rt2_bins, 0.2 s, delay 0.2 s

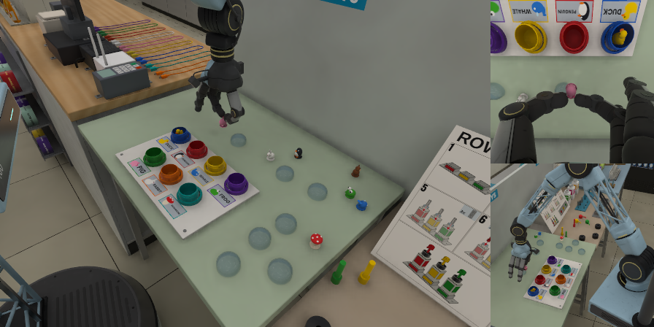R 662 118 92, 0 0 -100, -20 98 0, 9, tips 0 -19 158, 30 100 175, 0 13 160, -30 94 176. Base. Camera 381 -567 548, 35 67 -65, 90 -44 2

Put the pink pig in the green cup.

0 93 128 129 128 129 131 255 128 128 128 128 128 128 128 128 128 128 128 128 128 128 128
